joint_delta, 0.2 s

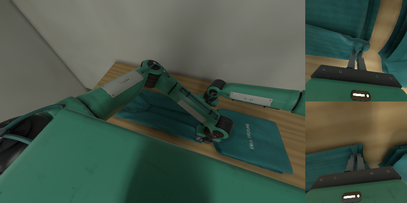R joints 87 38 -114 101 -99 65 -114, 552 -188 16, 0 -1 -100, 0 -100 1, 8. L joints 76 -13 -108 93 77 -79 109, 339 -192 17, -1 5 -100, -1 -100 -5, 8. Torso joints 655. Base. Head 18 57. Camera 121 20 632, 51 17 -84, 31 -95 0

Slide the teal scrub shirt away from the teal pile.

R500499501501502500501497 L501502500503502498500499 B500500500
